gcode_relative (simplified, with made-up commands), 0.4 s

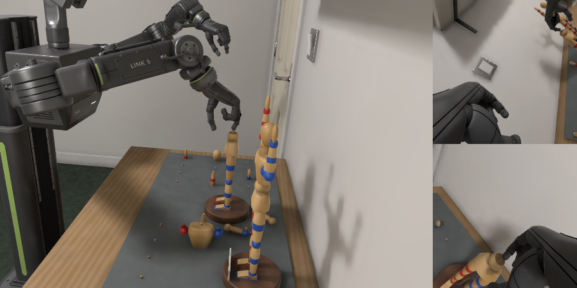R 601 -252 253, 3 1 -100, 96 28 3, 23, tips 13 15 104, 12 63 104, 6 37 62, -8 34 55, -18 33 50. L 540 169 371, 42 1 -91, -72 61 -33, 17, tips 13 -19 104, 12 -60 105, 6 -37 62, -8 -33 55, -18 -33 50. Base. Camera 672 -1070 538, -10 92 -38, 99 13 6

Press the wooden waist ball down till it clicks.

T1 G91 G1 X1.0 Y-4.4 Z19.6 A-0.3 B0.1 C1.3 S39.3
T1 M100 (thumb) 0.0 -6.9 0.0
T1 M100 (index) 0.8 11.4 0.2
T2 G91 G1 X1.4 Y-1.1 Z-0.5 A0.0 B0.0 C0.0 S17.0
